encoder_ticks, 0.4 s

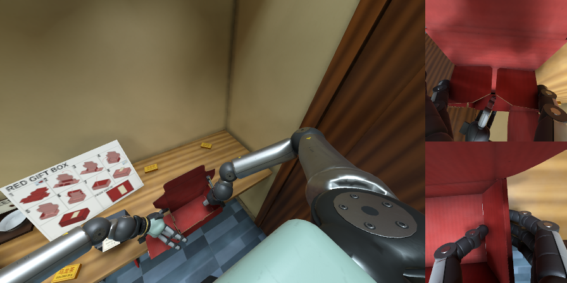R joints 65 54 -105 117 -48 -46 -135, 451 -240 817, 37 -2 -93, 4 -100 4, 28, tips 0 -22 142, 23 24 146, 0 24 146, -23 24 146. L joints 59 35 -98 97 -31 -3 -40, 446 -34 820, 2 -67 -74, 100 3 0, 126, tips 0 74 145, 23 -102 129, 0 -81 144, -23 -102 129. Torso joints 813. Base. Camera 126 -44 1548, 64 -39 -66, -52 -86 0
2793,2668,852,3378,1500,1520,518,28,0,-22,142,23,24,146,0,24,146,-23,24,146,2714,2443,933,3150,1700,2012,1588,126,0,74,145,23,-102,129,0,-81,144,-23,-102,129,813,0,0,2048

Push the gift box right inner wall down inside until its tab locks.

2781,2701,841,3396,1592,1508,445,28,0,-23,142,23,24,145,0,23,146,-23,24,146,2715,2438,931,3145,1699,2013,1585,122,0,63,149,23,-103,128,0,-63,151,-23,-102,129,813,0,0,2048
